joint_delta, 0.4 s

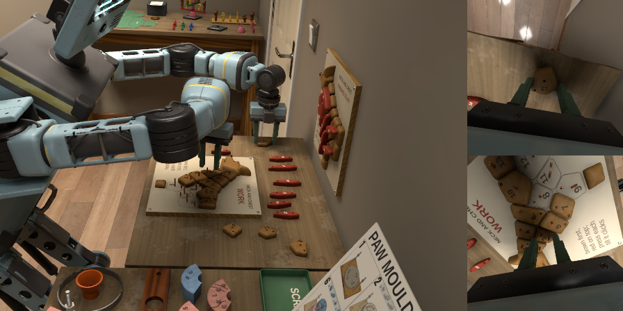R joints 133 11 -97 94 101 -85 9, 475 10 56, 0 -1 -100, -95 30 0, 30. L joints 122 29 -90 62 91 -91 -57, 653 248 18, 0 0 -100, 100 0 0, 50. Torso joints 350. Camera 465 -1131 695, 6 88 -47, 100 -4 6

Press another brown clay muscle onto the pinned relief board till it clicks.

R498554488484498498549535 L541496502513524465566490 T502
